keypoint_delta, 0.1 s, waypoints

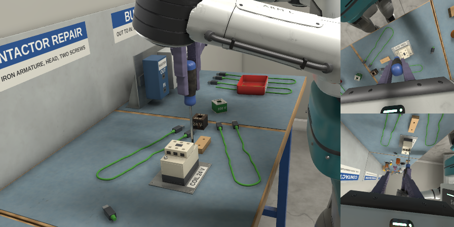R 25 219 904, -40 43 -81, 90 0 -44, 55. L 22 267 757, 0 100 0, -67 0 -74, 29. Base. Camera 478, -3 40 92, 100 7 0

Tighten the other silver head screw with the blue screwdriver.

R499500499501500500501500501 L500496500517499524483499476 B500500500
